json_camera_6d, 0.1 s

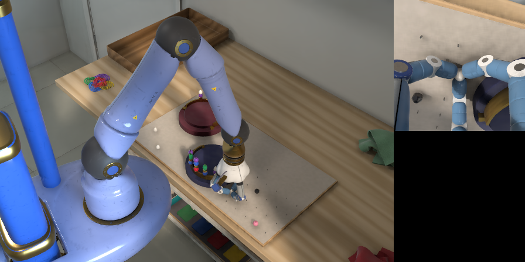R 102 185 1456, 1 73 68, -45 -61 65, 8, tips 0 -11 132, 11 6 131, -10 6 132. Base. Camera 1141, -1 -73 -68
{"arm": {"position": [0.102, 0.185, 1.456], "rotation": [-0.892, 0.316, -0.322, -0.451, -0.607, 0.654], "gripper": 0.008, "thumb": [0.000, -0.011, 0.132], "index": [0.011, 0.006, 0.131], "middle": [-0.010, 0.006, 0.132]}, "base": [0.000, 0.000, 0.000]}

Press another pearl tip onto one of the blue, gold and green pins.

{"arm": {"position": [0.094, 0.161, 1.440], "rotation": [-0.876, 0.337, -0.345, -0.482, -0.596, 0.643], "gripper": 0.000, "thumb": [0.000, -0.007, 0.129], "index": [0.005, 0.003, 0.127], "middle": [-0.004, 0.002, 0.127]}, "base": [0.000, 0.000, 0.000]}
